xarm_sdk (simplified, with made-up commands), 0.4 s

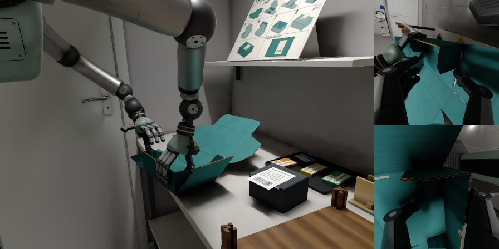R 430 0 810, -35 -2 -94, -94 -4 35, 51, tips 0 -32 143, 23 36 147, 0 36 147, -23 36 147. L 445 184 860, 3 -83 -56, -2 56 -83, 70, tips 0 44 145, 23 -43 147, 0 -43 146, -23 -43 146. Base. Camera 113 -671 1186, 47 84 -26, 86 -50 -6
right.set_servo_cartesian([430.1, -0.1, 809.8, 159.6, 0.0, -87.5])
right.set_gripper_position(343)
right.move_thumb(0.0, -32.3, 142.9)
right.move_index(23.0, 36.0, 147.0)
right.move_middle(0.0, 36.3, 147.1)
right.move_ring(-23.0, 36.4, 147.2)
left.set_servo_cartesian([444.7, 183.9, 860.3, -124.3, 0.1, -178.0])
left.set_gripper_position(470)
left.move_thumb(0.0, 44.3, 144.9)
left.move_index(23.0, -43.0, 146.7)
left.move_middle(0.0, -43.2, 146.3)
left.move_ring(-23.0, -42.8, 146.5)
base.move(0.0, 0.0, 0.0)

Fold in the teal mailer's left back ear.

right.set_servo_cartesian([426.8, -1.1, 801.6, 158.3, -0.1, -87.7])
right.set_gripper_position(384)
right.move_thumb(0.0, -40.4, 145.1)
right.move_index(23.0, 32.9, 146.8)
right.move_middle(0.0, 33.2, 146.9)
right.move_ring(-23.0, 32.3, 146.7)
left.set_servo_cartesian([493.5, 248.2, 866.3, -123.5, 3.1, -180.0])
left.set_gripper_position(468)
left.move_thumb(0.0, 44.5, 145.1)
left.move_index(23.0, -43.5, 146.5)
left.move_middle(0.0, -43.7, 146.7)
left.move_ring(-23.0, -43.2, 146.5)
